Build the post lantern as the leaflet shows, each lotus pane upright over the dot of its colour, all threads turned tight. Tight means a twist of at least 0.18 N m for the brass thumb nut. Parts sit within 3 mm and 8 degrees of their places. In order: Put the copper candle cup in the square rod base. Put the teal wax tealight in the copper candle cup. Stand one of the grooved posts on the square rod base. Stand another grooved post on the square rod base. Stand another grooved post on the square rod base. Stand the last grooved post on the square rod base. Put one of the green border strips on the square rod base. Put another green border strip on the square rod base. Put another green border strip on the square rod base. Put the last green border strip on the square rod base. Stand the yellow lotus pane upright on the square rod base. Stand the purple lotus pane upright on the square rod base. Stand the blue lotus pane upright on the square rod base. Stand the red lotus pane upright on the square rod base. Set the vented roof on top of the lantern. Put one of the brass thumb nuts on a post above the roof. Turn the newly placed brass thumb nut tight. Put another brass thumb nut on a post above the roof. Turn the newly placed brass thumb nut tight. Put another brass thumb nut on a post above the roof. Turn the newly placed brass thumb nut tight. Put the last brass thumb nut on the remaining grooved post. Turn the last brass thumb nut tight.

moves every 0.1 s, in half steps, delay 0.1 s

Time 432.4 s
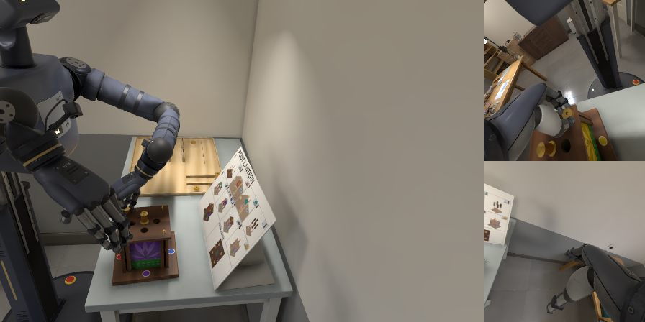C530 R447601353500600500596500473096t515488623i521606624m504606625r487607622l472604602e361587320 L428663440500600501590500544014t520469624i523438626m504442624r490458556l478459551e442619525

L497498503500514500500t492471488i498518493
L497498503500514500500e505490488
L497498503500516500500
L497498503500516500500
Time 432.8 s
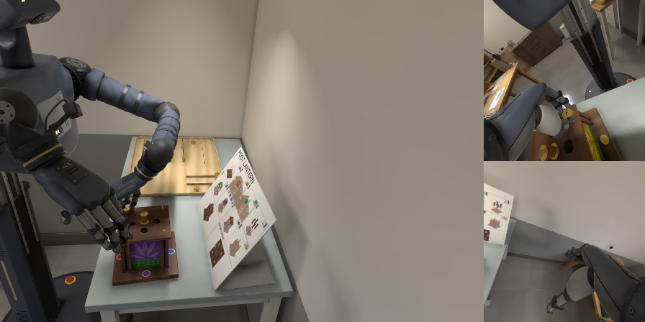C530 R447601353500600500596500473096t515488623i521606624m504606625r487607622l472604602e361587320 L428663440500600500594500535014t520469624i525438626m505442624r490457556l478459551e443618523

L497498503500514500500t490471487
hold
hold
L498500501500500500500
Lt489471487
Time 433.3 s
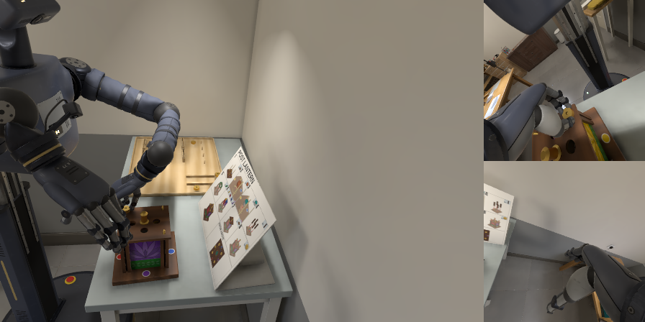C530 R447601353500600500596500473096t515488623i521606624m504606625r487607622l472604602e361587320 L428663440500600500596500528014t520469624i525438626m505442624r490457556l478459551e443618521

hold
hold
L500500500500500500500
hold
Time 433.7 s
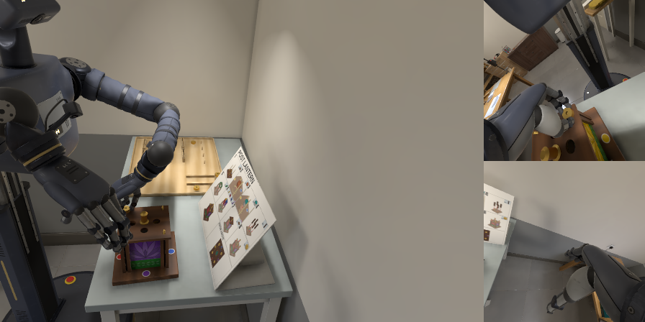C530 R447601353500600500596500473096t515488623i521606624m504606625r487607622l472604602e361587320 L428663440499600500596500529014t519469624i526438626m505442624r490457556l478459551e443618521

hold
Lt489471487m501510495
hold
Lt495484495i497510497m500506498
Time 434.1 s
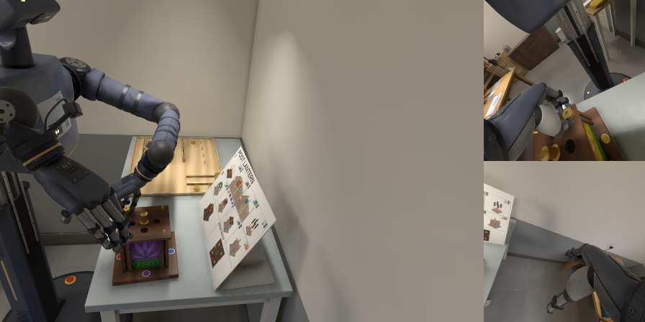C530 R447601353500600500596500473096t515488623i521606624m504606625r487607622l472604602e361587320 L428663440499600500595501530015t518469624i526438626m505441625r490457556l478459551e443618521

Lt500498500i500501500m499501500
Lt501501500i500499500m499499500
Lt500502500i500497500m500498500
Lt499503500i500496500m500496500
